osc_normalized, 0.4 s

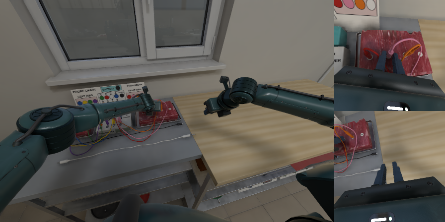R 478 -310 167, 57 0 -82, 0 -100 0, 19. L 678 -76 75, 68 -18 -72, -26 -97 0, 19. Base. Head -14 39. Camera 112 -21 515, 75 -19 -63, -25 -97 0

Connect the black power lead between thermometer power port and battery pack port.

[0.102, 0.187, -0.090, -0.334, 0.257, 0.325, 0.66, -0.189, 0.065, 0.219, 0.003, 0.010, -0.015, 0.66, 0.000, 0.000, 0.000, 0.000, 0.000]
